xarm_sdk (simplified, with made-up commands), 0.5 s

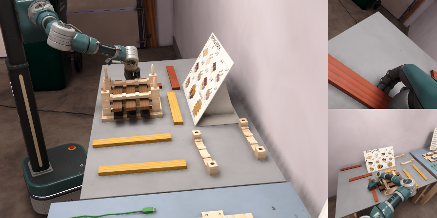R 366 -416 17, 0 0 -100, 37 93 0, 34, tips 15 22 124, 24 71 125, 6 71 125, -10 40 66, -21 40 59. Base. Camera -264 -2096 796, 39 80 -46, 89 -45 -5
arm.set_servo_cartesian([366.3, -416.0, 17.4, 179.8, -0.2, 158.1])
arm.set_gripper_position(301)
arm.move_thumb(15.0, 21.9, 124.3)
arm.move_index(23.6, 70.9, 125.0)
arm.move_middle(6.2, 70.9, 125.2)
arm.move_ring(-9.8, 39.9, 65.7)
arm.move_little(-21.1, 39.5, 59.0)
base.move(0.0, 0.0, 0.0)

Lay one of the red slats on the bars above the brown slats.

arm.set_servo_cartesian([365.9, -416.5, 77.0, 179.8, -0.4, 151.1])
arm.set_gripper_position(150)
arm.move_thumb(19.0, 58.3, 110.8)
arm.move_index(21.3, 52.0, 119.9)
arm.move_middle(6.0, 54.1, 118.0)
arm.move_ring(-9.8, 39.8, 60.4)
arm.move_little(-20.3, 40.6, 54.7)
base.move(0.0, -0.1, 0.0)
